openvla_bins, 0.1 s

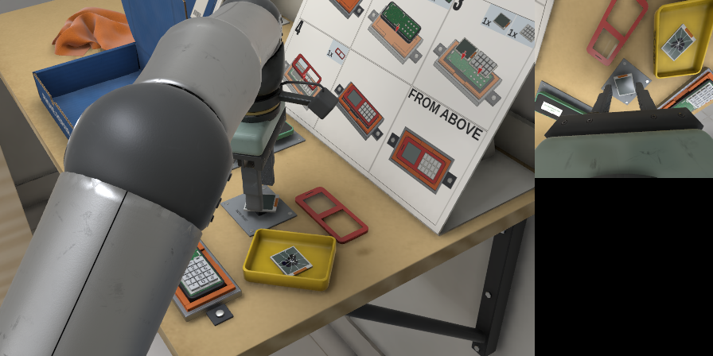R -9 14 868, 5 79 61, -27 60 -75, 43. Camera 571, -5 -79 -61

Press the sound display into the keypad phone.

128 131 129 128 125 125 99
